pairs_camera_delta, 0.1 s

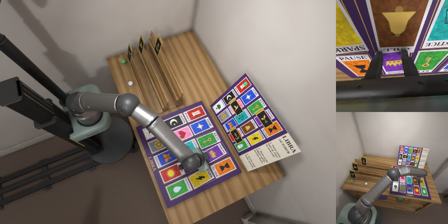R 201 246 1016, 45 14 88, -43 -83 35, 34. Camera 1860, 0 -38 -92

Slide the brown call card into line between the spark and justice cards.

position x=+2 y=-1 z=+2 rotation rx=+0.0 ry=+0.2 rz=+0.4 grip=+1
